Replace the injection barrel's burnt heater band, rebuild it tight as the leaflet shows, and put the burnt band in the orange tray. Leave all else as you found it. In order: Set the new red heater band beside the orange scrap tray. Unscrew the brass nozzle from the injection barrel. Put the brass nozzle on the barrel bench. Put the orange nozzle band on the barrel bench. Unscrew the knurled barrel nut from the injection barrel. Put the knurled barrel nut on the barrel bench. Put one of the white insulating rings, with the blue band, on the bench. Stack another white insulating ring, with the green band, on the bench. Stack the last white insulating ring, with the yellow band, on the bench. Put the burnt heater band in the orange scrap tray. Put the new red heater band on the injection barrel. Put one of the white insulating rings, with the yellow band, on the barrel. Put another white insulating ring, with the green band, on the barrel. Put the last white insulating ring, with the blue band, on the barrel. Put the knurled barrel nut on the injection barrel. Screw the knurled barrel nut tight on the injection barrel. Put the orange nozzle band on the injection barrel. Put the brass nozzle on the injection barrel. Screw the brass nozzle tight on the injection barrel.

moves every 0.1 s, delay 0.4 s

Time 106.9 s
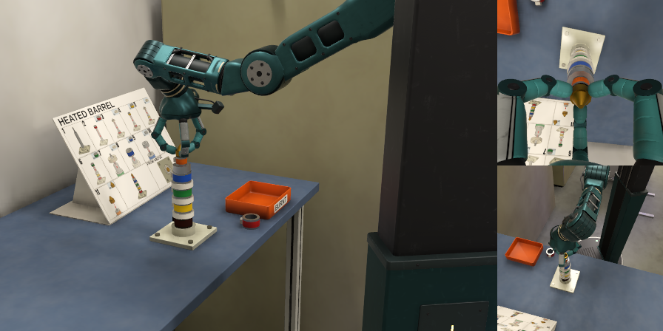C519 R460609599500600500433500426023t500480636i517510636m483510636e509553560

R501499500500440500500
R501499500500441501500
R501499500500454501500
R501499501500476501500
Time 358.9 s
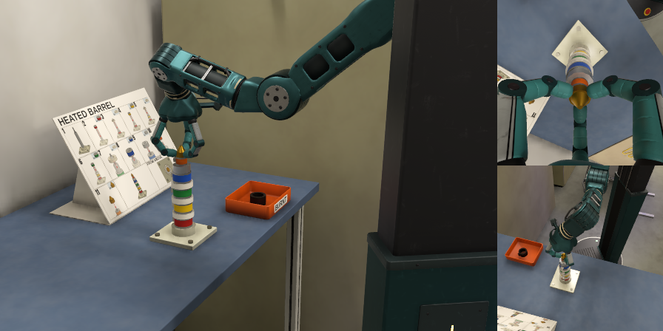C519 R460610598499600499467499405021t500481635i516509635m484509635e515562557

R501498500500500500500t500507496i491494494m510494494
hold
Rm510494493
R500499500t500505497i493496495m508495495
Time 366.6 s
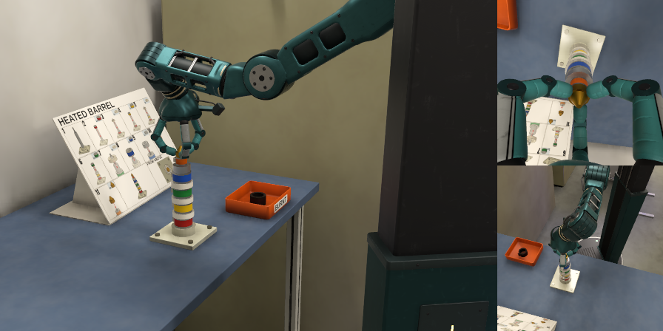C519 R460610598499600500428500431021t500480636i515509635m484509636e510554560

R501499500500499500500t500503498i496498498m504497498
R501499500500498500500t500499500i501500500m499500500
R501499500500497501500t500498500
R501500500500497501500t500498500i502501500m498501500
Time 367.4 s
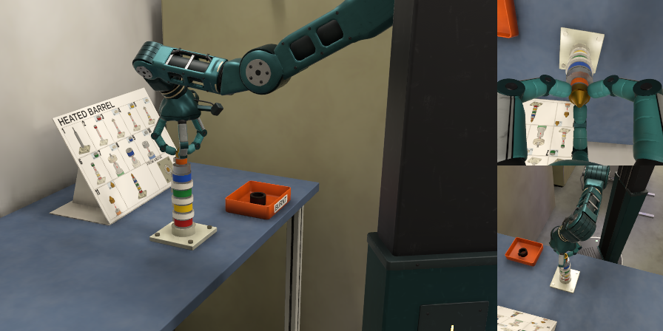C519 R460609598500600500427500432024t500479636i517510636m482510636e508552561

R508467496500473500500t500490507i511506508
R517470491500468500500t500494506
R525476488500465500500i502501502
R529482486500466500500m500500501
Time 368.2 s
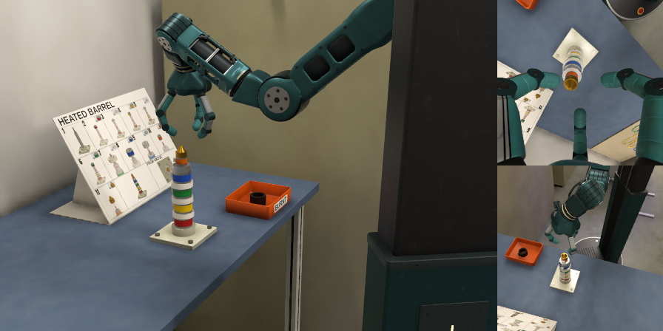C519 R468593595499600500478500402059t500463644i533519644m467519644e517564556

R502499499
hold
R500500500499500500500
hold
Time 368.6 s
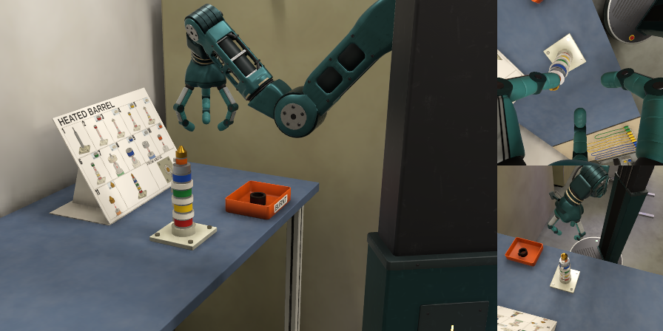C519 R476589591500600500508500400060t500462644i533519644m467519645e525572553

hold
hold
hold
hold
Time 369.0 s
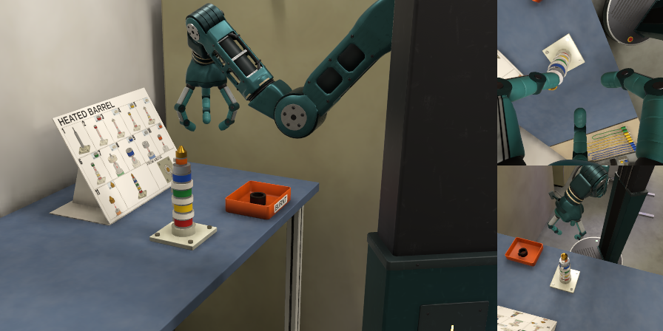C519 R476589591500600500509500400060t500462644i533519644m467519645e525572553

hold
hold
hold
hold
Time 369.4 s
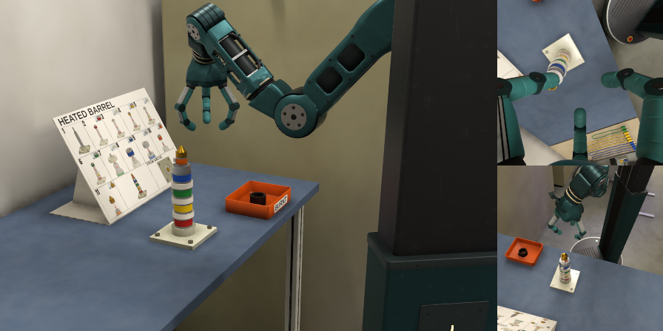C519 R476589591500600499508499400060t500462644i533519644m467519645e525572554

hold
hold
hold
hold
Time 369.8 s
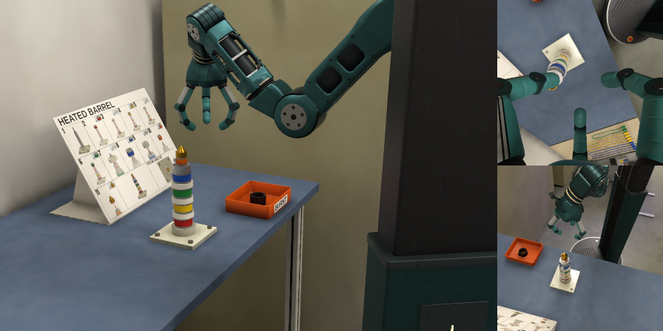C519 R476589591500600499508499400060t500462644i533519644m467519645e525572554

done
